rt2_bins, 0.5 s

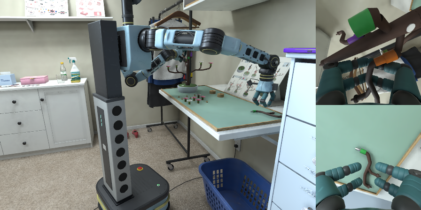R 443 -611 862, 0 0 -100, 100 5 0, 24, tips 19 -20 109, 19 20 109, -19 20 109, -19 -20 109. L 547 61 1106, 97 25 -1, -12 42 -90, 0, tips 19 5 106, 19 -6 108, -19 -6 108, -19 4 104. Base. Camera -526 -1061 1168, 56 78 -29, 80 -59 -3

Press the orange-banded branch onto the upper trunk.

0 128 128 128 128 128 128 200 128 128 128 128 128 128 128 128 128 128 128 128 117 121 135 147 130 71 185 128 144 132 128 108 135 128 109 135 128 145 134 128 128 128
